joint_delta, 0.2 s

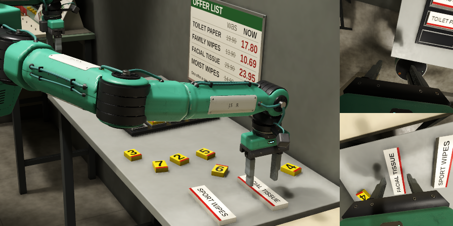R joints 79 93 -88 80 93 -81 -83, 428 -750 45, 1 1 -100, -94 33 -1, 60. L joints 92 52 -84 120 -85 96 52, 489 220 152, -1 0 -100, -27 -96 1, 80. Torso joints 598. Base. Camera -606 -1459 695, 66 66 -37, 71 -70 2

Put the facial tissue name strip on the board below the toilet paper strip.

R493497495497503511499500 B500500500
